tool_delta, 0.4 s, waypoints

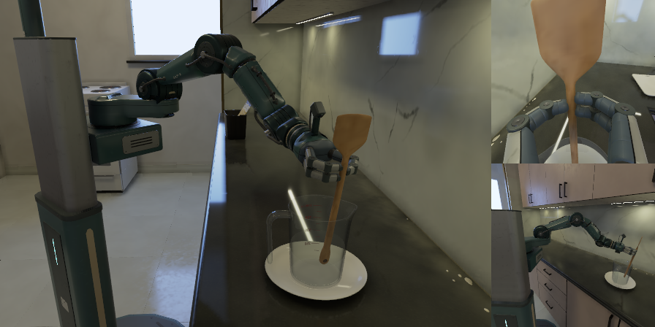R 162 205 574, 36 18 -92, -93 -2 -37, 5, tips 0 -12 108, 10 7 109, -10 7 109. Camera 444, 0 31 95, 100 0 0

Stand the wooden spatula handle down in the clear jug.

R467499506501500500495t500509493i500491496m500491495
